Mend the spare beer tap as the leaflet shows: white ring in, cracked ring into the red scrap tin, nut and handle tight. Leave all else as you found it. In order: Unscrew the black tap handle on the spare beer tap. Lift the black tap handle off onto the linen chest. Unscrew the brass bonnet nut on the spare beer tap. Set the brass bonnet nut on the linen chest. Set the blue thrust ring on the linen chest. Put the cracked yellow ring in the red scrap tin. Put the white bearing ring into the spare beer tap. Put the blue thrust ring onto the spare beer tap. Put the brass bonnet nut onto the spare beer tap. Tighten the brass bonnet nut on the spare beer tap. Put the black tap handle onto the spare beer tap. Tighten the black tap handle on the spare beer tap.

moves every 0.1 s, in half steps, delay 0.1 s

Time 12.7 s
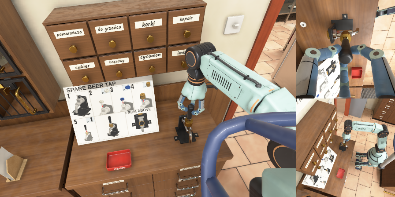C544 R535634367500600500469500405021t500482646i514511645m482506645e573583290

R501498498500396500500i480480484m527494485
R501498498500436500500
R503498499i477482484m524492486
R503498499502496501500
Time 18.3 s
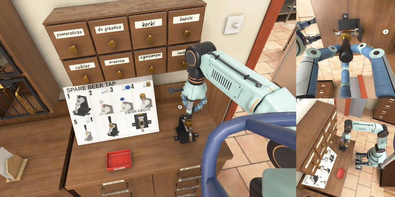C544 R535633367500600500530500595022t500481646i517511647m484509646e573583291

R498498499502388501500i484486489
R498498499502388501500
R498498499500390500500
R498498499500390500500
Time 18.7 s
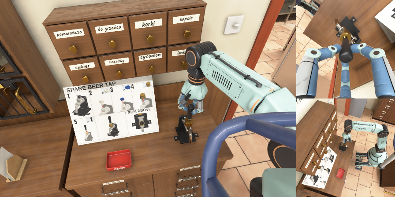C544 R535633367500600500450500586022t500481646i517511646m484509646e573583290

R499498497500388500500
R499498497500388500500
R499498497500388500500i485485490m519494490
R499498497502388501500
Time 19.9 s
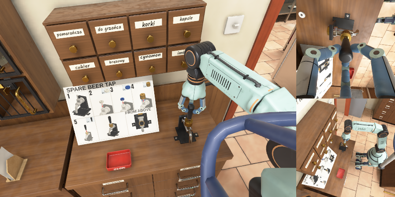C544 R535633367500600500488500401022t500481646i517510646m484509646e573583291

R503498499500434500500
R503498499500476500500
hold
hold
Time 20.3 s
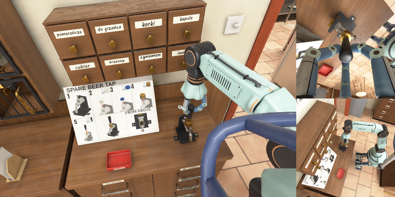C544 R535633367500600500528500404022t500481646i517510647m484509646e573583291

R503498499500504500500t500510496i488489493m514496494
R503500499500506500500t500503499i496496498m505499498
R503500499500512500500t500499500i501501500m499500500
R503500499500524500500t500497500i502502500m497501500
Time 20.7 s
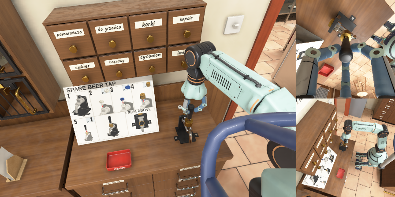C544 R535633367500600500526500403023t500480647i518510647m484509646e573583291

R503500499498558499500t500496500i503503500m496502500
R502500501498592499500i503502500
R500500500500608500500
R500500500500610500500m498501500
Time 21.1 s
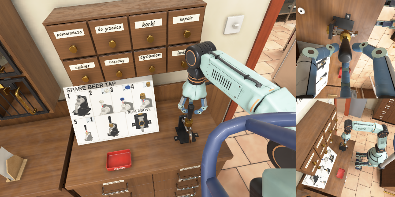C544 R535633367500600500476500403031t500476647i521512647m480511646e573583291

R500500500500612500500t500499500
R500500500500610500500
R500500500498610499500m499501500
R500500500498612499500
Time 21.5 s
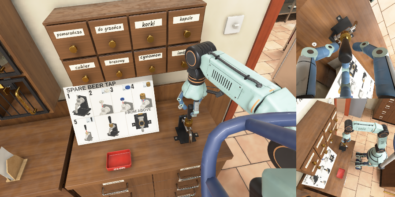C544 R535633367500600500412500453033t500475647i522512647m479512646e574583290

R499500502500612500500
R498500499500610500500
R501500498500612500500
R500500500500612500500
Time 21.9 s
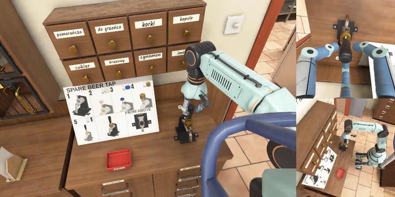C544 R535633367500600500406500533034t500475647i522512647m478513647e573583291

R500500500500612500500
R500500500499612502500
R500500500499610502500
R500500500500610500500
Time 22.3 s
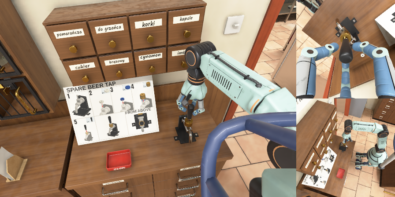C544 R535633367500600500462500592034t500475647i522512647m478513647e573583290

R500500500500610500500
R500500500500612500500
R500500500500612500500
R500500500500612500500
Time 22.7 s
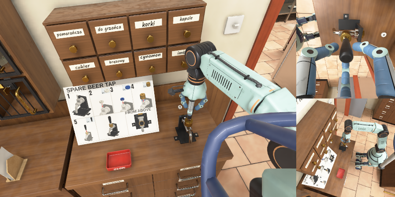C544 R535633367500600500543500590034t500475647i522512647m478513647e573583290

R500500500500610500500
R500500500500610500500
R500500500499612502500
R500500500499612502500
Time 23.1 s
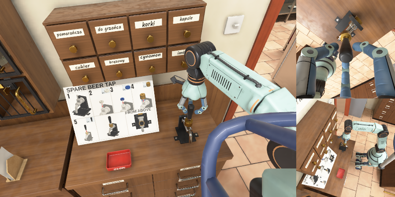C544 R535633367500600500596500529034t500475647i522512647m478513647e573583291

R500500500500610500500
R500500500500604500500
R500500500500564500500
R500500500500522500500
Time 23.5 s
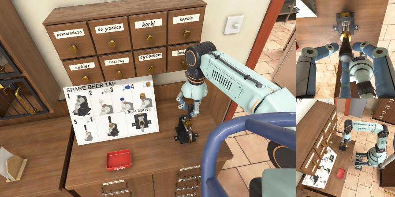C544 R535633367500600500589500454034t500475647i522512647m478513647e574583290

R500500500
hold
Rt500505500i495497500m504498500
hold
R500500500500496500500t500505500i495497500m504498500
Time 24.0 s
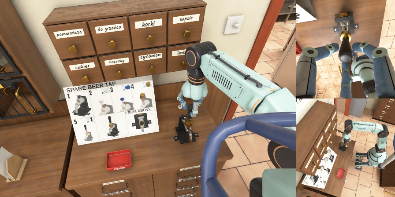C544 R535633367500600500587500451030t500477647i520511647m480512647e574583290

Rt500503500i495497500m504497500
R500500500500494500500t500500499i499500499m504497500
R500500500500490500500m504497500
R500500500500482500500t500507497i492495496m506497497
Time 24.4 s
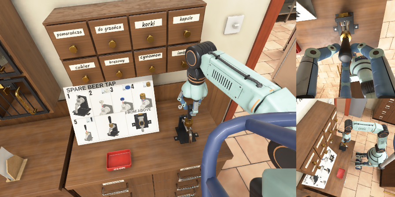C544 R535633367500600500589500455025t500479647i518511647m483510647e574583290

R500500500500446500500t500512496i486491494m511495494
R500500500500410500500t500512496i485490493m512494493
R500500500500392500500t500512495i485490492m513494493
R500500500500390500500t500513495i484488491m515493492
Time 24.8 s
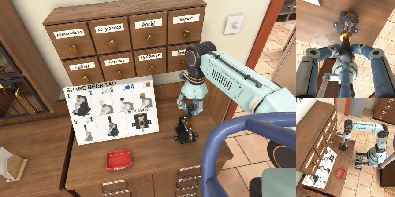C544 R535633367500600500600500501023t500480646i517511647m484509646e573583290

R500500500500388500500t500514494i482487490m516492491
R500500500500388500500i482486489m517491490
R500500500500388500500
R500498500502390501500
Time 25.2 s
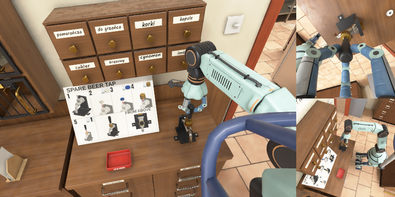C544 R535633367500600500566500575022t500481646i517511647m484509646e573583291

R498498499502388501500
R499500497500388500500
R498500499501388498500
R498498499500390500500
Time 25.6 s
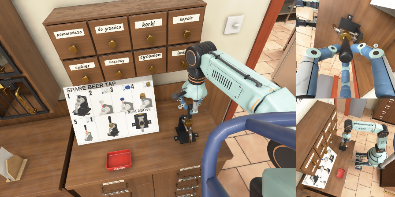C544 R535633367500600500489500599022t500481646i517511647m484509646e573583291

R499498497500390500500
R501500498500388500500m518492490
R499498497500388500500
R499498497500388500500
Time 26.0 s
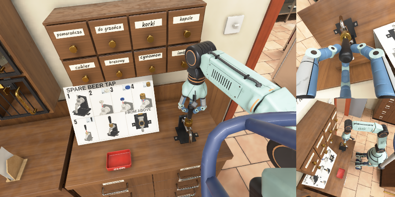C544 R535633367500600500419500558022t500481646i516511647m484509646e573583291

R499500497502390501500
R501500498502390501500i483485490m519492490
R501498498500388500500
R499498497500390500500
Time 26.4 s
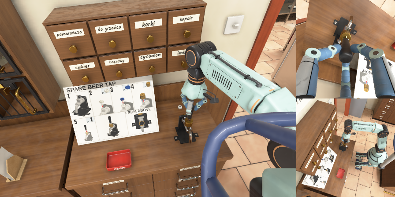C544 R535633367500600500402500479022t500481646i516510647m484509646e573583290

R501500498500390500500
R501500498500388500500
R501500498500388500500
R501500498502390501500
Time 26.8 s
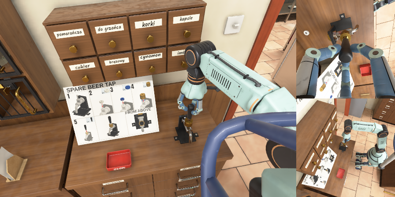C544 R535633367500600500450500414022t500481647i517510647m484509646e573583291

R501500498502388501500
R501500498500396500500
R501500498500436500500
hold
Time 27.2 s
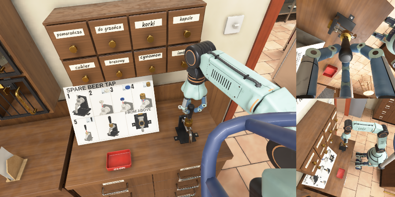C544 R535633367500600500524500403022t500481647i517509647m484509646e573583291

R501500498500496500500t500512495i485487491m515494492
Rt500514494i483487490m517493491
R502500501t500515493i482487489m517492490
Rt500511495i486490492m513494493
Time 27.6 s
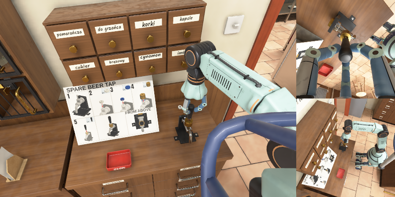C544 R535633367500600500528500404022t500480647i517509647m485509646e573583291

R500500500500502500500t500504499i495496498m505498498
R500500500500506500500t500499500i501500500m499501500
R502500501500512500500t500497500i503501500m497502500
R502500501500522500500t500495500i504502500m496502500
R500500500500556500500t500495499i505503499m495502499
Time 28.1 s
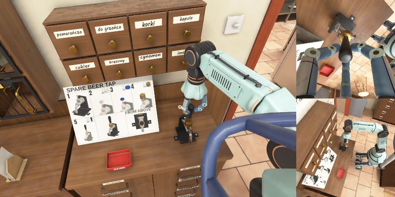C544 R535633367500600500524500403026t500478647i519510647m483511647e573583291

R500500500500592500500t500497500i503503500m496502500
R500500500500608500500m498501500
R500500500499610502500i500501500
R500500500499610502500t500501500
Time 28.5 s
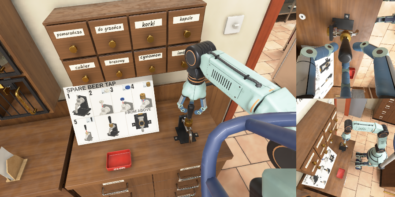C544 R535633367500600500465501406035t500474647i522513647m478513646e573583291

R500500500498610499500
R500500500498612499500
R500500500500612500500
R500500500500610500500
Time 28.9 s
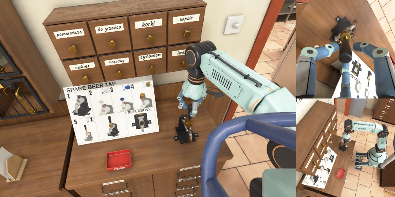C544 R535633367500600500407500462035t500475647i522513647m478513646e573583291

R500500500500612500500
R500500500498612499500
R500500500498610499500
R500500500500612500500
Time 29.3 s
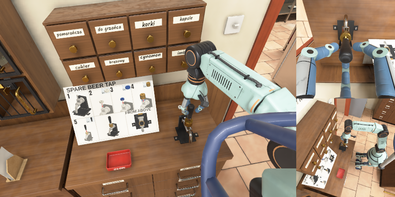C544 R535633367500600500410500543034t500475647i522513647m478513646e573583291

R500500500500610500500
R500500500500610500500
R500500500500612500500
R500500500500612500500
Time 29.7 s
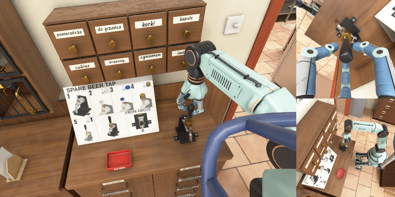C544 R535633367501600500471500596034t500475647i522513647m478513646e573583291

R500500500500610500500
R500500500500610500500
R500500500500612500500
R500500500500612500500
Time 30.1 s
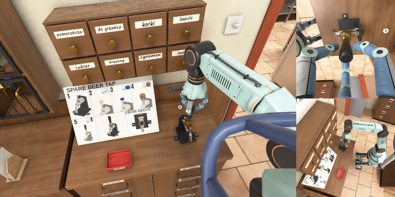C544 R535633367501600500551500586034t500475647i522513647m478513646e573583291

R500500500500612500500
R500500500500612500500
R500500500500612500500
R500500500500610500500
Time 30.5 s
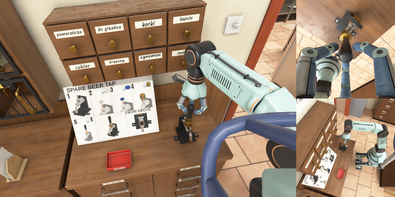C544 R535633367500600500598500519034t500475647i522513647m478513646e573583291

R500500500500602500500
R500500500500564500500
R500500500500524500500
hold
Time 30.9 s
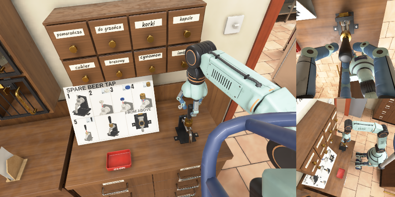C544 R535633367500600500588500452034t500475647i522513647m478513646e573583291

hold
R500500500500498500500t500505500i495497500m504498500
R500500500500496500500
R500500500500494500500t500505500m504498500
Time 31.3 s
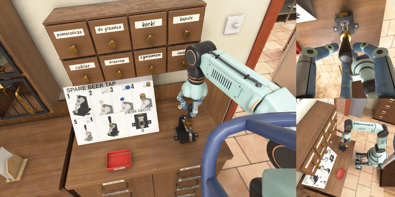C544 R535633367500600500587500451033t500476647i522513647m479512646e573583291

R500500500500494500500t500506500i495497500m504498500
R500500500500492500500t500500499i499499499m504498500
R500500500500482500500t500500499m501499500
R501500498500446500500t500507497i492495496m506496497
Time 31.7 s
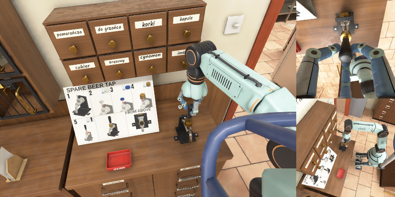C544 R535633367500600500589500455025t500480648i518511648m483510647e573583291

R500500500502408501500t500513495i486491493m512493493
R500500500502392501500t500513495i485490493m513493493
R500500500500390500500t500513494i485489491m514493492
R500498500500388500500t500514494i484488491m516492492
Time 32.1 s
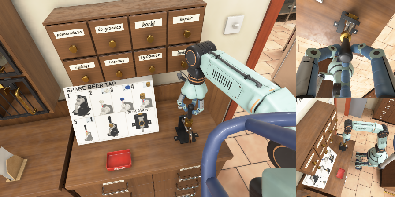C544 R535633367500600500599500511022t500481647i516511646m484509646e573583290

R500498500500388500500t500515493i483487490m517491491
R501498498500388500500
R500498500500388500500
R500498500502390501500
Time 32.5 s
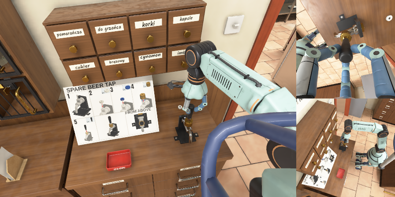C544 R535633367500600500558500582022t500481646i516511646m484510646e573583291

R499498497502388501500
R499498497500388500500
R498498499500388500500
R500498500500388500500i484485490
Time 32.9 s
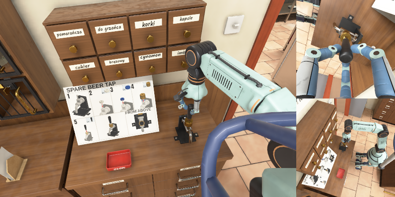C544 R535633367500600500479500598022t500482646i516511646m484510646e573583291

R501498498500388500500
R499498497500390500500
R499498497500390500500
R499498497502388501500
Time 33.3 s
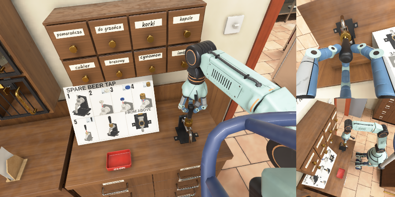C544 R535633367500600500413500550022t500481646i516511646m484510646e573583291

R499498497502390501500
R501498498500388500500
R501500498500388500500
R501498498500388500500i485485490m518492490
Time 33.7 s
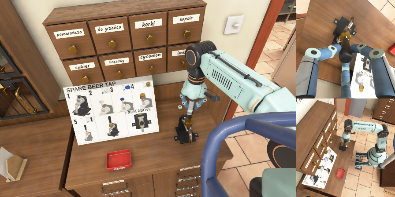C544 R535633367500600500405500470022t500481646i516511646m484509646e573583291

R501498498500388500500
R501498498500388500500
R501498498502390501500
R501498498502390501500
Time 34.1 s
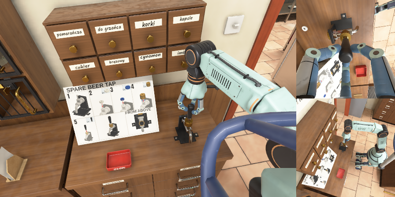C544 R535633367500600500459500409022t500481646i516510646m484510646e573583291

R501498498500396500500
R501498498500436500500
R501498498500476500500
hold
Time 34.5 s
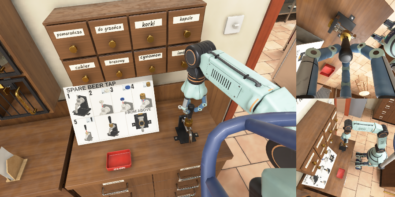C544 R535633367500600500526500404022t500481646i517510646m485510646e573583291

hold
R502500501500502500500t500511495i487490493m512494493
R502500501500506500500t500504499i496496498m504498498
R501498498500512500500t500499500i501500500m499500500
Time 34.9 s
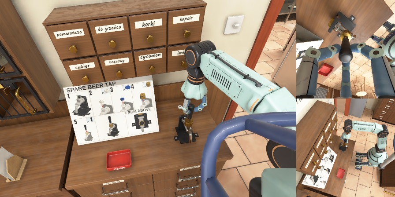C544 R535633367500600500528500404022t500481646i517509647m485510646e573583291

R500500500500522500500t500497500i503502500m497501500
R502500501500556500500t500496500i504503500m496502500
R502500501500592500500
R500500500500608500500t500498500
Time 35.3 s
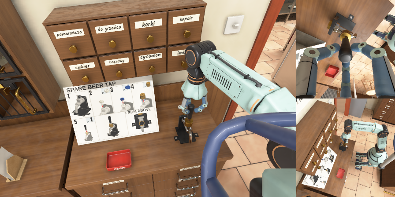C544 R535633367500600500506500400028t500477647i520511647m482511646e573583291

R498500499500612500500
R500500500498612499500m498500501
R500500500498610499500
R500500500500612500500t500499500
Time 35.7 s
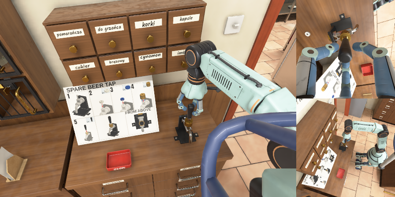C544 R535632367500600500431500428033t500475647i522512647m480512646e573583291

R500500500500610500500m499501500
R500500500500610500500
R500500500500610500500
R500500500500610500500
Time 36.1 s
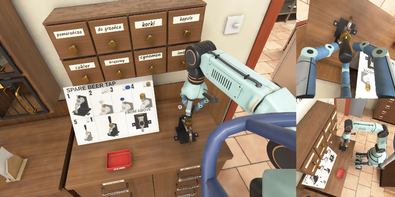C544 R535633367500600500400500503034t500475647i522512647m478513647e573583291

R500500500499612502500
R500500500499612502500
R500500500500610500500
R500500500498610499500
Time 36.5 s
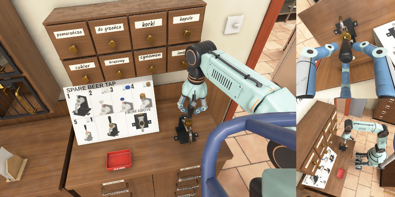C544 R535632367500600500435500576035t500475647i522512647m478513647e573583291

R500500500500612500500
R500500500500612500500
R500500500500610500500
R500500500500610500500
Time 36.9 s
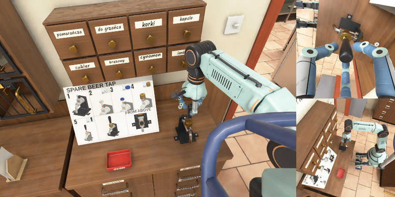C544 R535632367500600500513500599035t500474647i522512647m478513647e573583291

R500500500500610500500
R500500500500612500500
R500500500500612500500
R500500500500612500500
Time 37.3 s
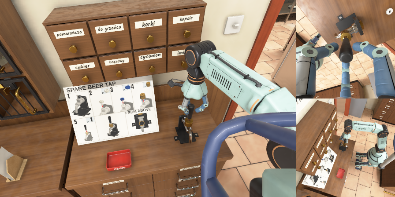C544 R535633367500600500582500558035t500474647i522512647m478513647e573583291

R500500500500612500500
R500500500500610500500
R500500500500604500500
R500500500500566500500
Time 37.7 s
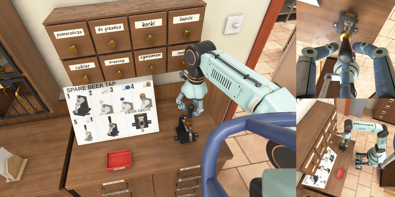C544 R535633367500600500598500478035t500474647i522512647m478513647e573583291

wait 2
R500500500500500500500
hold
Rt500506500i495497500m504497500
R500500500500498500500
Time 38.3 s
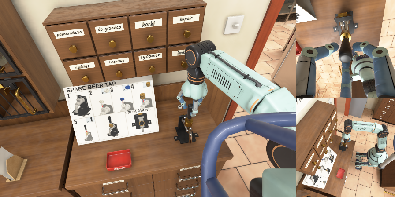C544 R535633367500600500587500451035t500474647i522512647m478513647e573583291

R500500500500496500500t500506500i495497500m504497500
R500500500500494500500t500501500i495497500m505497500
R500500500500494500500i499500499m505498500
R501500498500492500500t500503499i497499499m501500500
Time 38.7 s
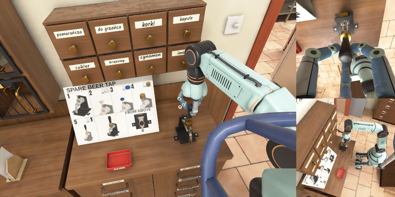C544 R535633367500600500588500453025t500479647i518510647m482510647e573583291

R500500500500482500500t500509496i491495495m507496496
R500500500500446500500t500513495i485491493m512493493
R500500500500410500500t500512495m513493493
R501498498502392501500t500512495i486490493m513494493
